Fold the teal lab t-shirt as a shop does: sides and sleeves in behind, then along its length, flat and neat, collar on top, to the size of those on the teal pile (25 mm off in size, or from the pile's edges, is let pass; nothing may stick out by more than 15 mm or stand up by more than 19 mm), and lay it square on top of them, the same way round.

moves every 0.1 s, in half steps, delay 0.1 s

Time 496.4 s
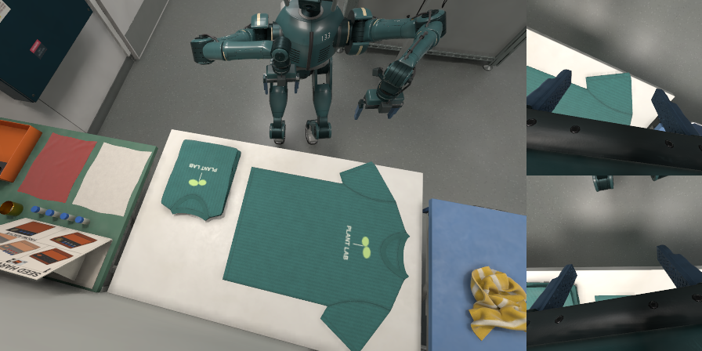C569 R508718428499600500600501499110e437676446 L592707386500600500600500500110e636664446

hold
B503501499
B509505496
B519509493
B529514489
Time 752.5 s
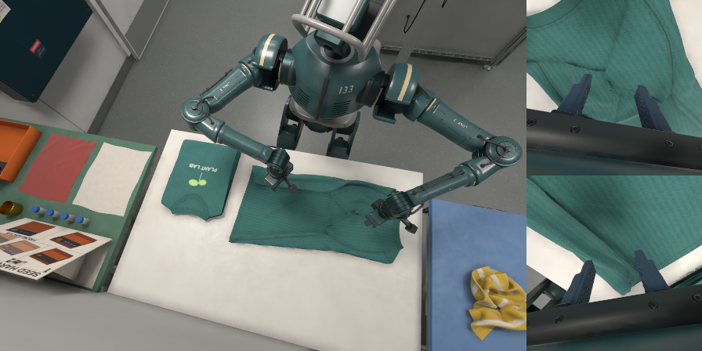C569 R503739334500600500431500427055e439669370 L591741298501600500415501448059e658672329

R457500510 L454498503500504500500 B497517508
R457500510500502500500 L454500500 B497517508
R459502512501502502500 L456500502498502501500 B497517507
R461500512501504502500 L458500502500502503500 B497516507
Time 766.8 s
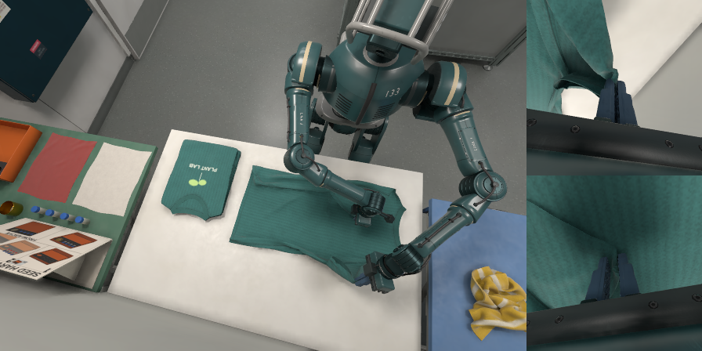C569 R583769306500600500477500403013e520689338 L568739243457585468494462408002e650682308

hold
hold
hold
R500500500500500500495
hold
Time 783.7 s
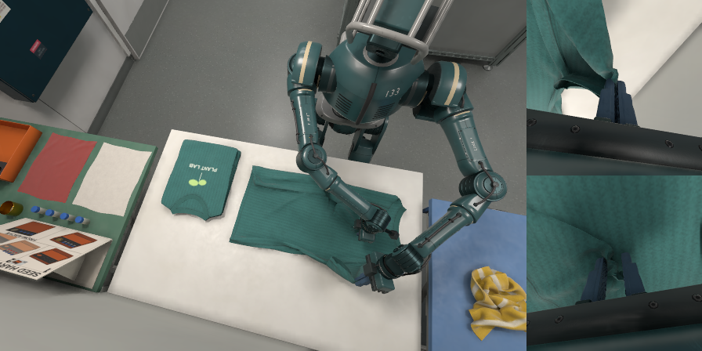C569 R584768291500600500477500403030e531691339 L568739243457585468494462408002e650682308

R497500490500500500509
R499500488
R499500488500500500509
R498500491
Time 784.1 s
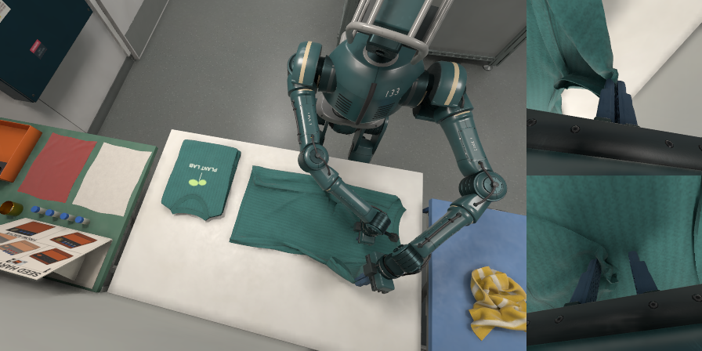C569 R584768289500600500477500403043e532691339 L568739243457585468494462408002e650682308

R498500491500500500506
R498500491
R498498491500500500504
R498492494
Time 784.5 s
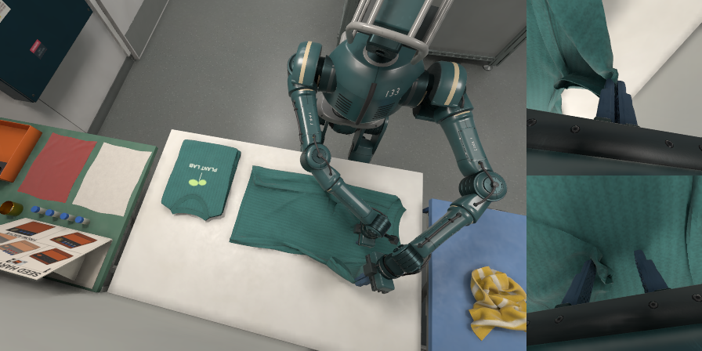C569 R584768287500600500477500403058e534692339 L568739243457585468494462408002e650682308

R499482496
R497462500
R494446502
R482438509
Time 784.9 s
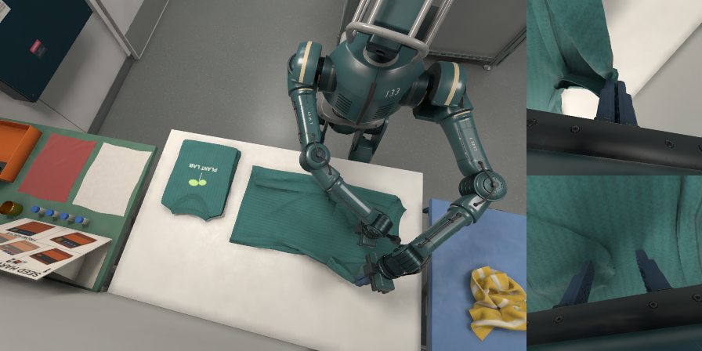C569 R583762286500600500477500403058e533689338 L568739243457585468494462408002e650682308

R469438519
R455436527
R448438531
R438450531
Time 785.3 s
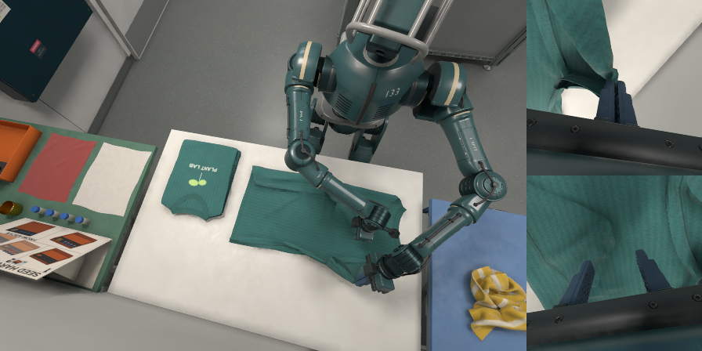C569 R576749291500600499477500403058e521681337 L568739243457585468494462408002e650682308

R427466534
R419478536
R413484535
R410488535
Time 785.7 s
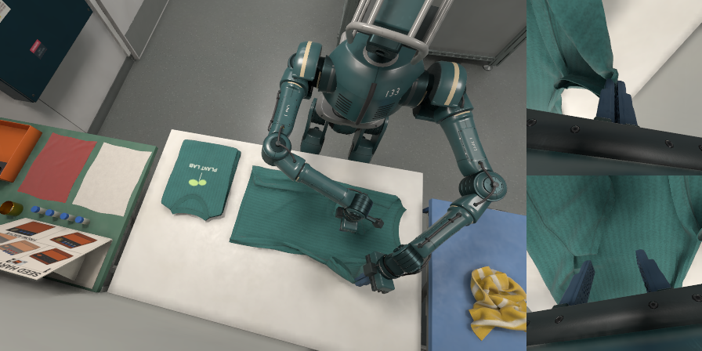C569 R560742298500600499477499403058e502675340 L568739243457585468494462408002e650682308

R407492534
R406494533
R407496530
R414498526
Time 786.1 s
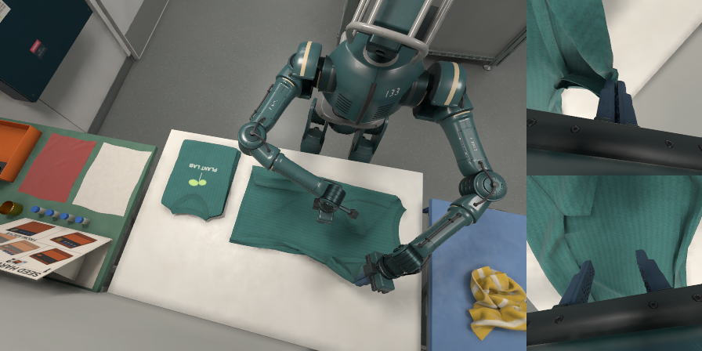C569 R539740306500600500477500403058e480673351 L568739243457585468494462408002e650682308

R426500522
R457500513
R485500504
R500500500 L502500499
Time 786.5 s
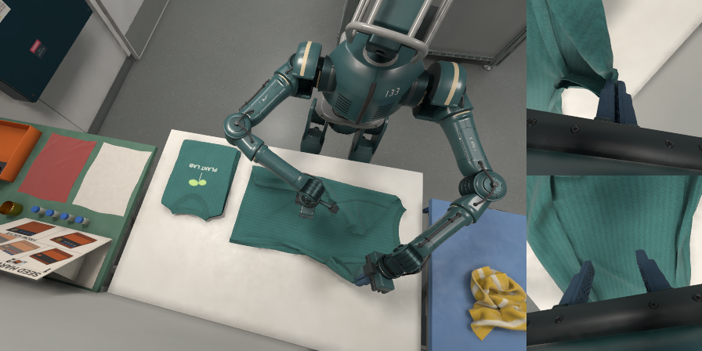C569 R529740309500600500477500403058e472672357 L568739243457585468494462408002e650682308

hold
hold
R473500488498500501492e490490510
R445500475494500502500
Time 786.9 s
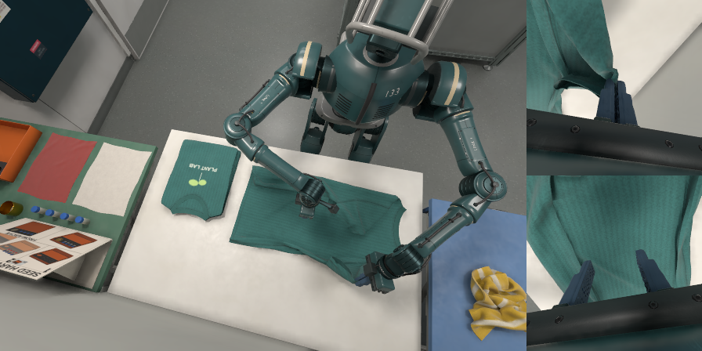C569 R527740308500600500477500403058e472672357 L568739243457585468494462408002e650682308

R427502465491502502500
R422504465491500502500
R415508462491500502500
R411510461491500502500
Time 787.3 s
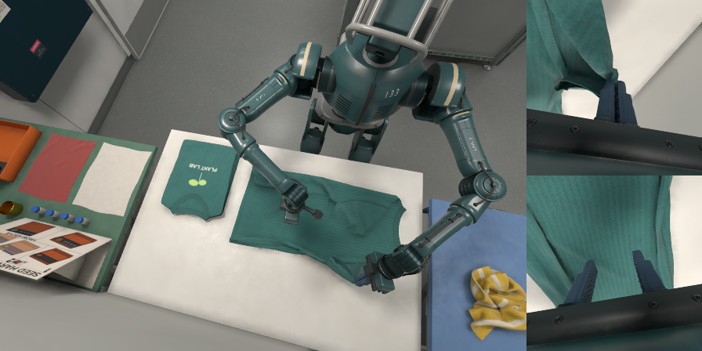C569 R511741301499600494477493403050e467672363 L568739243457585468494462408002e650683308

R407512459490500503500
R408514457490500503494
R412518459492500503500
R416524461494500502500
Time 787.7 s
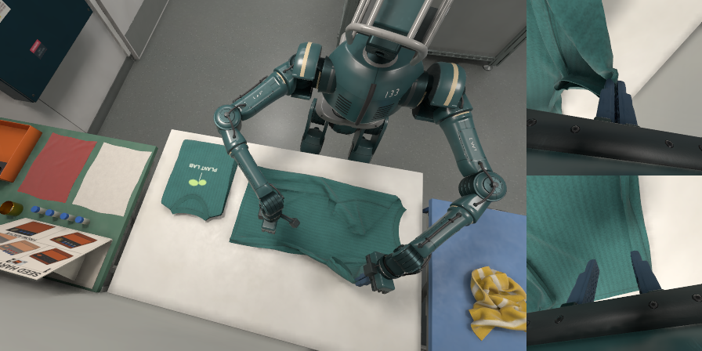C569 R494743294497599488477488403044e464674366 L568739243457585468494462408002e650683308

R422534465494500502500
R430542469494500502500
R441546473
R450540475496500501500
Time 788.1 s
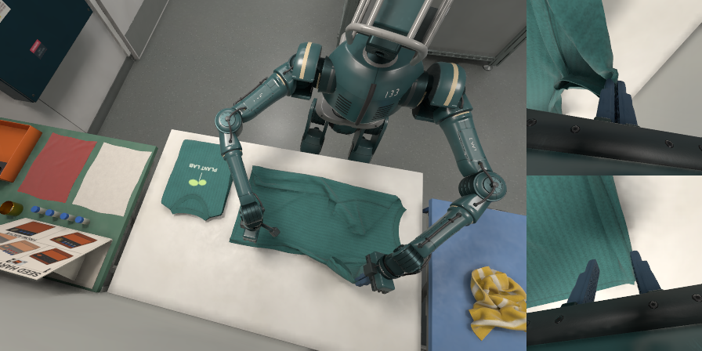C569 R478751287496599485477484404044e464678366 L568739243457585468494462408002e650683308

R471524485
hold
hold
hold
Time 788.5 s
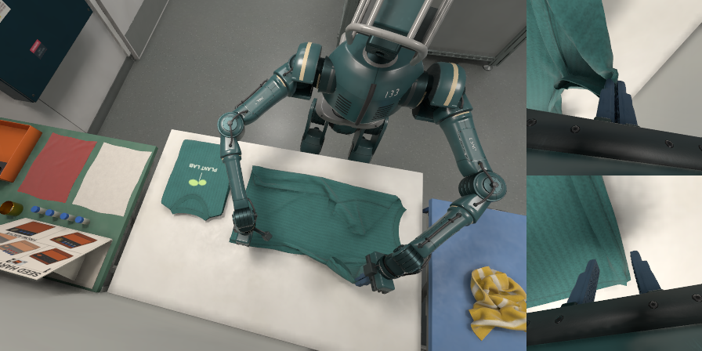C569 R473755284496598483477483404044e465681365 L568739243457585468494462408002e650683308

hold
hold
R503500500 L503500500 B500498500
R507500499 L507500499 B501496501
R510500500500502500500 L510500500 B501494501
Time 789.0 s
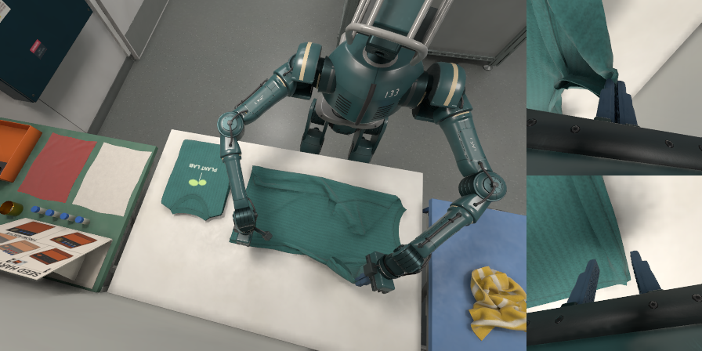C569 R473755284496598483477483404044e465681365 L568739243457585468494462408002e650683308

R514500499 L513500497 B501493501
R518500501 L516500498 B502491501
R520500502 L517498499 B502489502
R521502501 L520500500500502500500 B502487502
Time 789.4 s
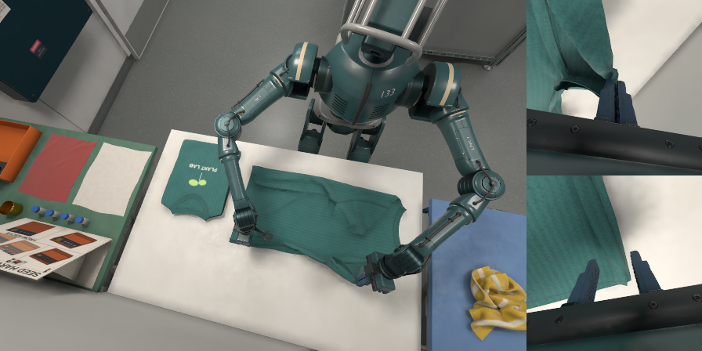C569 R473755284496598483477483404044e462681364 L568739243457585468494462408002e649683309

R523500500e505492493 L522500498 B502486502
R526498500 L526500497 B503486502
R527500499500502500500 L526500497 B503485502
R528502501 L528502496 B503484502
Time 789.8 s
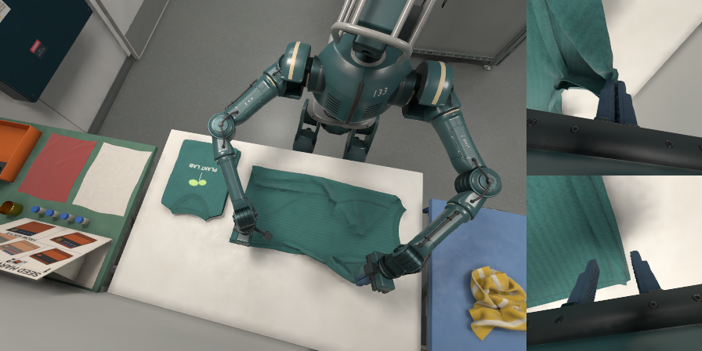C569 R473755284496598483477482404044e457680363 L569739243457585468494462408002e647683311

R530500502 L526500497 B503484502
R528500503 L526500497500502500500 B503484502
R528500501 L529500498 B503484502
R528500501 L526500497 B503484503
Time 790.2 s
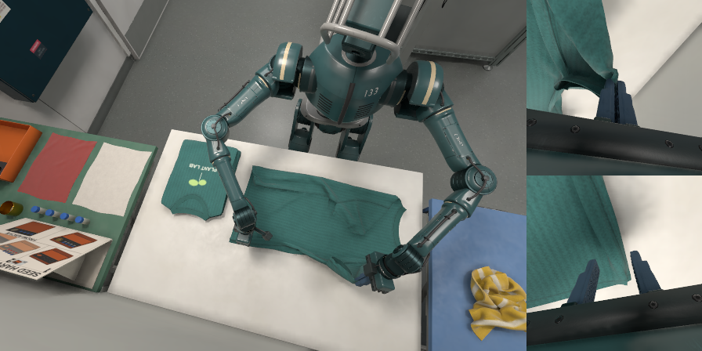C569 R473755284496598483477483404044e451680361 L568739243457585469494462408002e645683314

R526500500500502500500 L524498499 B503485503
R526500500 L523500497e514492505 B503485502
R524500502 L523500497 B502487501
R521502501 L520498497 B502488502
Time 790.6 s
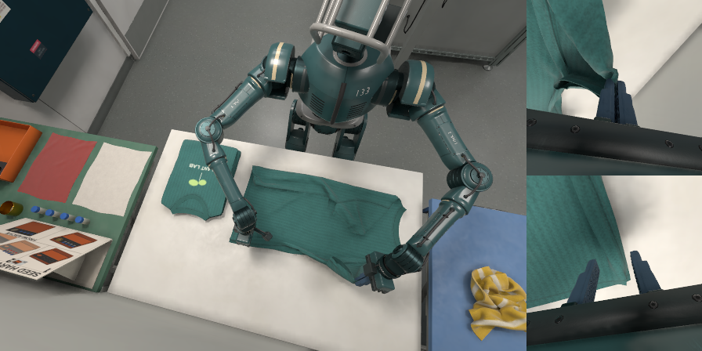C569 R473755284496598483477482404044e447679359 L568739243457585468494462408002e642682316

R518502501 L517500499500502500500 B502490502
R516500500 L514500499 B502491501
R513500500 L512502499 B501493501
R508498501 L510500500 B501494501
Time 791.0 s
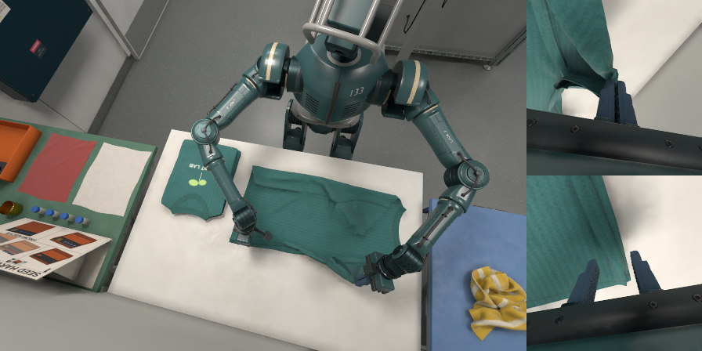C569 R473755284496598483477483404044e445680358 L568739243457585469494462408002e641682317

R506498501
hold
hold
hold
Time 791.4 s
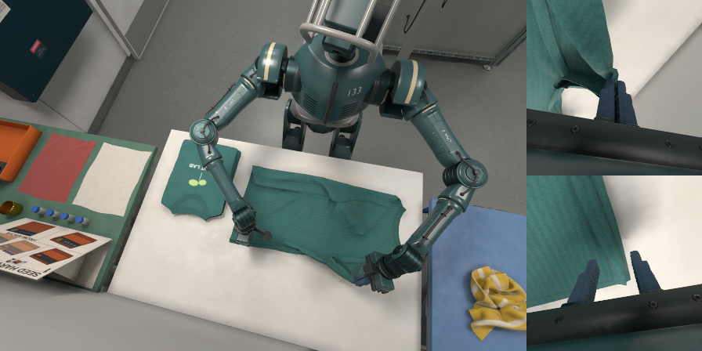C569 R473755284496598483478482404044e444680358 L568739243457585469494462408002e640682317

hold
hold
L500500500
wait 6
R474504500504500499490
R449510499510500497500
